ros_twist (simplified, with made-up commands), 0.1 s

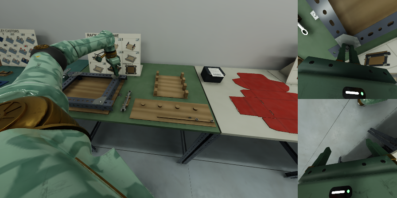R 341 -457 208, 0 -1 -100, 0 100 -1, 110. L 474 630 76, 0 0 -100, 13 99 0, 12. Base. Head 42 46. Camera 179 54 447, 51 47 -72, 67 -74 0

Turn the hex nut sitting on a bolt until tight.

right_twist: {linear: {x: 0.000, y: 0.000, z: 0.000}, angular: {x: 0.00, y: 0.00, z: 0.00}}
right_gripper: {position: 0.110}
left_twist: {linear: {x: 0.000, y: 0.004, z: -0.001}, angular: {x: -0.03, y: 0.04, z: -2.08}}
left_gripper: {position: 0.009}
cmd_vel: {linear: {x: 0.000, y: 0.000}, angular: {z: 0.00}}
head: {pan: 0.00, tilt: 0.00}
